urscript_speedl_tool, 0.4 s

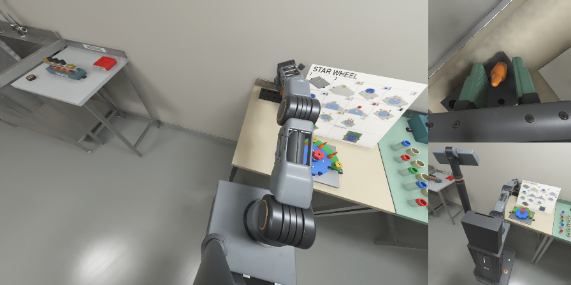R 402 580 691, 37 87 33, 66 0 -75, 34. Base. Head 12 60. Camera 638, 0 87 50, 100 0 0

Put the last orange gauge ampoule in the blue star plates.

speedl(in_tool([-0.002, 0.000, 0.001, 0.00, 0.00, 0.00]), a=5)
rq_move(183)
set_base([0.000, 0.000, 0.000])
set_head([0.00, 0.00])
